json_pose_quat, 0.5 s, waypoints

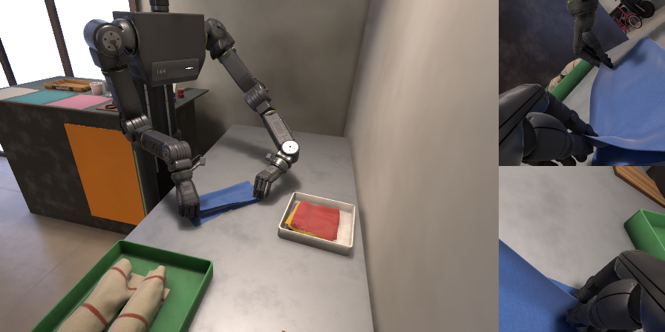R 442 -180 823, -9 8 -99, 93 -34 -11, 0, tips 13 39 105, 19 46 107, 2 38 105, -10 38 102, -23 39 91. L 509 45 824, 2 -43 -90, -4 90 -43, 0, tips 12 -43 104, 21 -45 106, 1 -41 107, -10 -38 102, -23 -39 92. Base. Camera 1053 -570 1383, -61 63 -48, 71 70 3
{"right": {"position": [0.442, -0.180, 0.823], "rotation": [0.060, -0.819, -0.571, 0.012], "gripper": 0.000, "thumb": [0.013, 0.039, 0.105], "index": [0.019, 0.046, 0.107], "middle": [0.002, 0.038, 0.105], "ring": [-0.010, 0.038, 0.102], "little": [-0.023, 0.039, 0.091]}, "left": {"position": [0.509, 0.045, 0.824], "rotation": [0.004, -0.024, 0.975, -0.221], "gripper": 0.000, "thumb": [0.012, -0.043, 0.104], "index": [0.021, -0.045, 0.106], "middle": [0.001, -0.041, 0.107], "ring": [-0.010, -0.038, 0.102], "little": [-0.023, -0.039, 0.092]}, "base": [0.000, 0.000, 0.000]}

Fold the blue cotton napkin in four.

{"right": {"position": [0.444, -0.181, 0.820], "rotation": [0.064, -0.819, -0.571, 0.016], "thumb": [0.016, 0.064, 0.092], "index": [0.015, 0.026, 0.098], "middle": [0.004, 0.032, 0.102]}, "left": {"position": [0.509, 0.045, 0.822], "rotation": [0.003, -0.024, 0.977, -0.210], "thumb": [0.016, -0.065, 0.092], "index": [0.016, -0.027, 0.099], "middle": [0.005, -0.031, 0.101]}}
